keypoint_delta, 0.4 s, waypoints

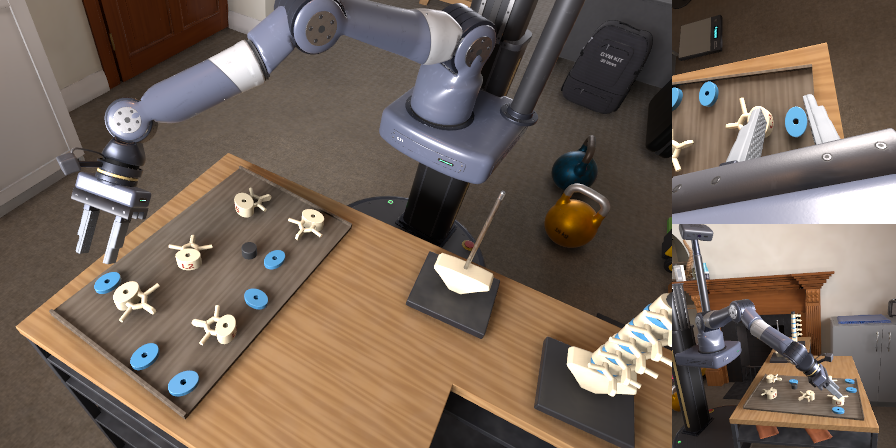R -341 617 483, -23 74 -64, -93 2 36, 44. Base. Camera 716, 7 73 68, 100 -9 0

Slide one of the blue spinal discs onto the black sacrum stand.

R498574499497500499497498500 B500500500
